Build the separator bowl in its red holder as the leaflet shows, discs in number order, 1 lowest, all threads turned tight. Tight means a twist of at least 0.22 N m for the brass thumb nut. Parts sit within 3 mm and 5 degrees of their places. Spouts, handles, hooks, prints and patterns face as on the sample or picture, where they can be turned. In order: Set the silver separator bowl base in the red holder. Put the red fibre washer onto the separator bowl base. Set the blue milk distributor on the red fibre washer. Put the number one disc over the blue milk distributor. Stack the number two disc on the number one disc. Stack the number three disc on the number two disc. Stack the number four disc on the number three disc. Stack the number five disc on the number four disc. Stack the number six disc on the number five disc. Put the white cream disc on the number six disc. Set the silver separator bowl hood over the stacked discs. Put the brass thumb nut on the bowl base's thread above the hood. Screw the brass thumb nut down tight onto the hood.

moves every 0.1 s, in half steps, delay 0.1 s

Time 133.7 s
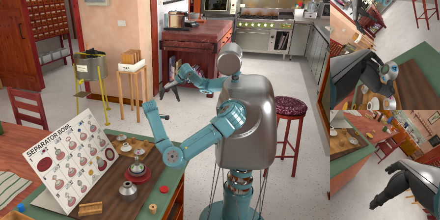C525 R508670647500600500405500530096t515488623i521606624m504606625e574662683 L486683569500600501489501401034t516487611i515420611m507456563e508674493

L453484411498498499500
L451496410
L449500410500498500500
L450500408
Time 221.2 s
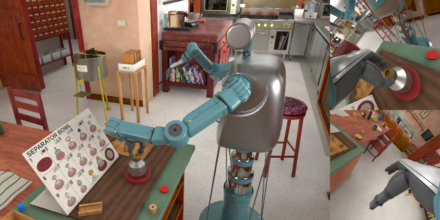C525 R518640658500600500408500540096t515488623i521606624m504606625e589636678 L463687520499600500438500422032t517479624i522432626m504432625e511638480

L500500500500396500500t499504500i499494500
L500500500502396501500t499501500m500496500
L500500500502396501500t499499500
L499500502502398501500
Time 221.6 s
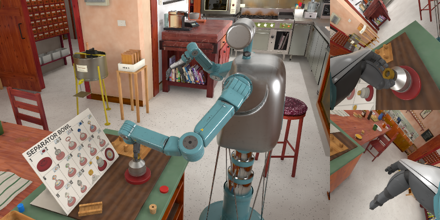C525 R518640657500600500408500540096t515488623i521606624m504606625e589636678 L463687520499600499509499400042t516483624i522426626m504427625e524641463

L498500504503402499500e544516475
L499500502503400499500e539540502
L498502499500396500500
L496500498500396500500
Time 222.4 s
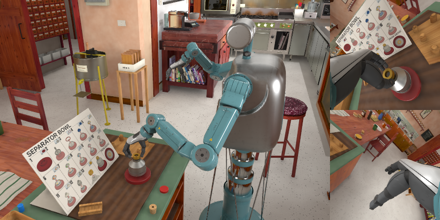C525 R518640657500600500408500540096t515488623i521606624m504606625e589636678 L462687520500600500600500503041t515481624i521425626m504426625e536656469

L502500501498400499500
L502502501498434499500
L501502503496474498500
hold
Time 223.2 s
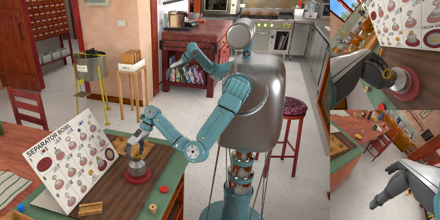C525 R518640657500600500408500540096t515488623i521606624m504606625e589636678 L462687520500600499576501565040t515481624i521426626m504426625e531663489

L500500500500504500500t500495500i500506500m500505500
L500500500500512500500t499501500i500506500m500506500
L500500500500526500500i500506500m500506500
L500502500500556500500i500502500m500506500
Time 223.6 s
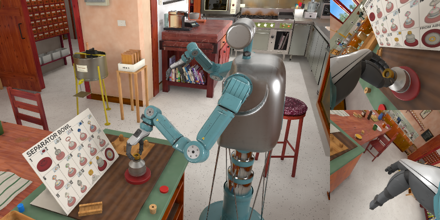C525 R518640657500600500408500540096t515488623i521606624m504606625e589636678 L462687520501600499578500562031t516478625i521433626m504431626e531663487

L502502501500584500500t500492499i500504499m500501499
L504502502500598500500t501484497i499507497m500501498
L504502502501602498500t501479495i499511496m500503498
L502500501501604498500
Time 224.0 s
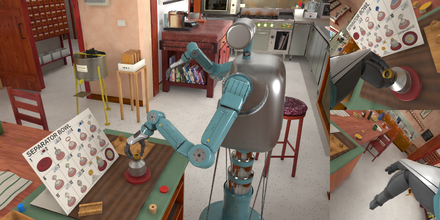C525 R518640657500600500408500540096t515488623i521606624m504606625e589636678 L462687520500600499599500512029t516478624i521434626m504433625e535659473

L502500501503604499500i500513496m500506498
L503500499503602499500
L501500498503602499500t501483496
L501500498502602501500
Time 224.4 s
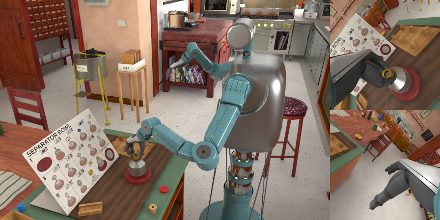C525 R518640657500600500408500540096t515488623i521606624m504606625e589636678 L463688520500600499580499440028t516476624i522434625m504433625e535646458

L499500497502602501500
L499500497500602500500
L498500499500604500500
L500500500501604498500
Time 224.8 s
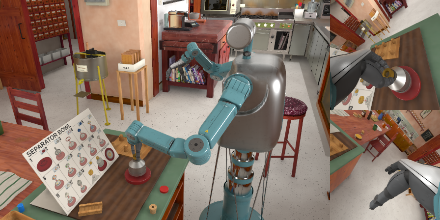C525 R518640657500600500408500540096t515488623i521606624m504606625e589636678 L463688520499600500508500400028t516477624i522434625m504433625e523641465

L500500500501604498500
L498500499498602499500
L498498499498596499500
L498498499498562499500
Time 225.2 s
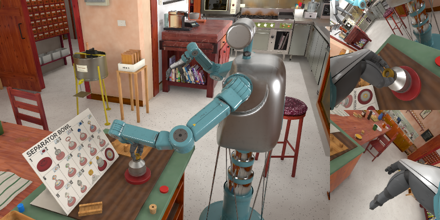C525 R518640657500600500408500540096t515488623i521606624m504606625e589636678 L463688520499600501445500417028t517477624i522434625m504433625e512638478

hold
hold
L500498500500500500500
Lt499487497i499509498m500504499
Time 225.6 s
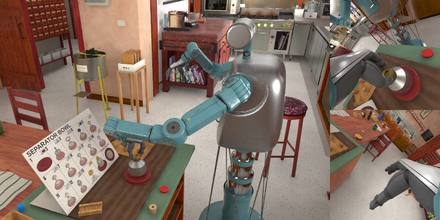C525 R518640657500600500408500540096t515488623i521606624m504606625e589636678 L463688519500600500424500434028t516477624i522434625m504433625e508636485

Lt500496499i500503499m500501499
L500500500500498500500t500501500i500499500m500499500
L499500502500492500500i500499500m500499500
L499500502500482500500t500502500i500499500m500498500
L499500502500450500500t500502500i500498500m500498500
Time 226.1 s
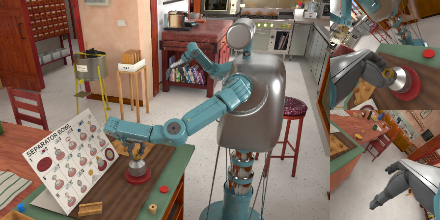C525 R518640657500600500408500540096t515488623i521606624m504606625e589636678 L463688520500600501427500431031t517478624i522432626m504432625e508636484

L500500500500416500500t500505500i500494500m500494500
L500500500500400500500t499504500i499493499
L500500500500396500500t499502500
L499500502500396500500t499499500i499498500
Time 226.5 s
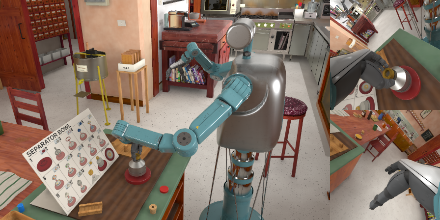C525 R518640657500600500408500540096t515488623i521606624m504606625e589636678 L463688520499600499480499402041t516483624i522426625m504426625e517641472

L499500502500398500500
L499500502502398501500
L499500502502400501500
L499500502502402501500
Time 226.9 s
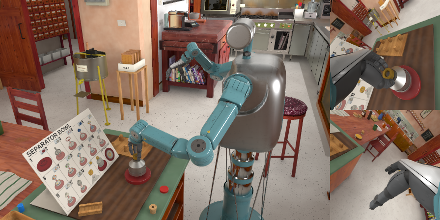C525 R518640657500600500408500540096t515488623i521606624m504606625e589636678 L462688520500600499553499415041t515481624i521425626m504426625e530641458

L499500502502402501500e526538511
L498500499502398501500
L496500498500396500500
L496500498500396500500
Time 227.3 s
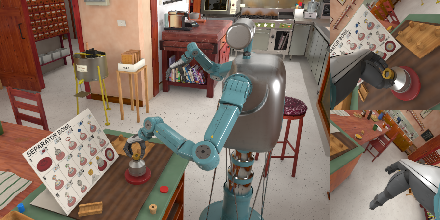C525 R518640657500600500408500540096t515488623i521606624m504606625e589636678 L462687520500600500596500473041t515481624i521425626m504426625e535648459

L496500498500394500500
L498502499498394499500
L500502500498398499500
L502500501498430499500
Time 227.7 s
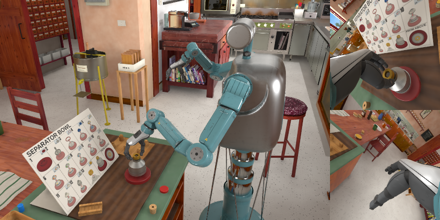C525 R518640657500600500408500540096t515488623i521606624m504606625e589636678 L462687520500600500588500547041t515481624i521425626m504426625e533660477

hold
hold
hold
Lt500498500i500502500m500502500
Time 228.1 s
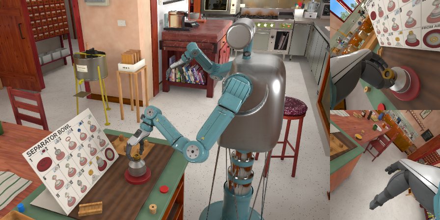C525 R518640657500600500408500540096t515488623i521606624m504606625e589636678 L462687520500600500576500565041t515481624i521425626m504426625e530662487

Lt500495500i500506500m500505500
hold
L500500500500504500500t500495500i500506500m500505500
L500500500500512500500t500501500i500506500m500505500
L500500500500526500500i500506500m500505500
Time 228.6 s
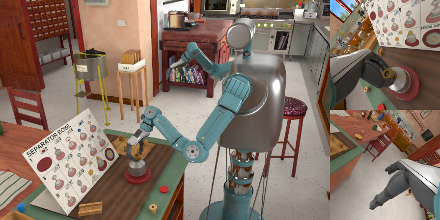C525 R518640657500600500408500540096t515488623i521606624m504606625e589636678 L462687520500600500577500564032t516478624i521431626m504431625e530662487

L500502500501556498500i500501500m500502500
L502502501501588498500t500491499i500504499e520468411
L504502502500602500500t500484497i500507498m500502499
L504502502500606500500t500480495i499511496m500504498
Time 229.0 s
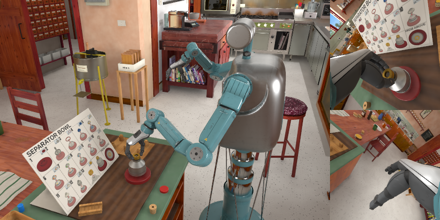C525 R518640657500600500408500540096t515488623i521606624m504606625e589636678 L462687520501600499596500529031t516479625i521433626m504433626e533659475

L502502501500606500500
L500500500503604499500t500482496i499513497m501506498
L501500498503602499500i500513497
L500500500502602501500
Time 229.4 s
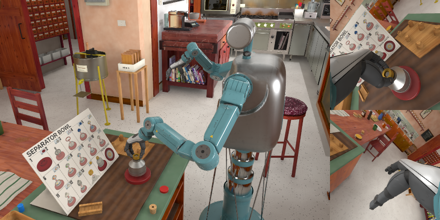C525 R518640657500600500408500540096t515488623i521606624m504606625e589636678 L463688520500600499589499454028t516476624i521433625m504433625e535646458

L500500500500600500500e463462502
L499500497501596498500
L499500497501598498500
L498500499500602500500
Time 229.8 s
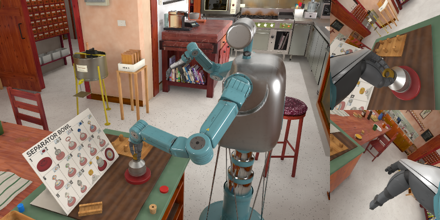C525 R518640657500600500408500540096t515488623i521606624m504606625e589636678 L463688520500600499535499406028t516477625i522434626m504433625e528638458

L498500499500606500500
L498502499500606500500
L500502500500606500500
L500500500498606499500
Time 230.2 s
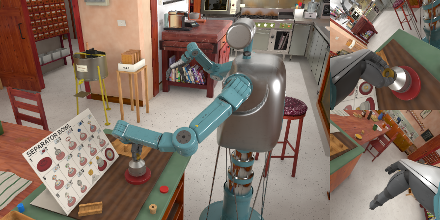C525 R518640657500600500408500540096t515488623i521606624m504606625e589636678 L463688520499600500460500408028t516477625i522434626m504433625e515638473

L498500499498576499500
L497498501498534499500
hold
hold
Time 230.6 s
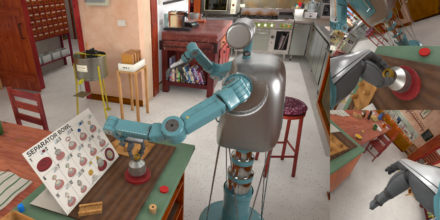C525 R518640658500600500408500540096t515488623i521606624m504606625e589636678 L463688519499600501419500441028t516477625i522434626m504433625e507634486

L499500502t501483496i499511497
L499500502500498500500t501492499i499505499m500502500
L499500502500492500500t500501500i500499500m500499500
L499500502500482500500t500501500
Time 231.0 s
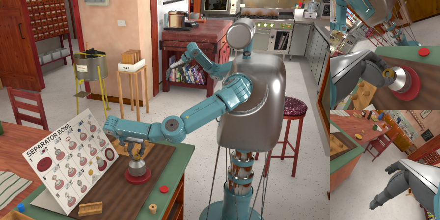C525 R518640657500600500408500540096t515488623i521606624m504606625e589636678 L463688519500600501419500441028t516477625i522434626m504433625e507634486

L499502502500448500500t500502500i500499500m500498500
L499502502500412500500t500502500i500498500m500498500
L500500500500396500500t500503500i500496500m500496500e560520407
L500498500500394500500t500504500i500492499m500494500
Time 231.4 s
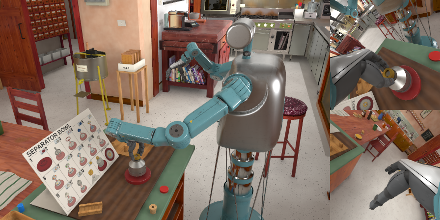C525 R518640658500600500408500540096t515488623i521606624m504606625e589636678 L463688520499600500446499416033t516479625i522431626m504431626e512638478

L499500502500394500500t499502500i499494500
L499500502502392501500t499500500i499497500m500497500
L499500502502394501500e556496441
L501500503502396501500e553526471
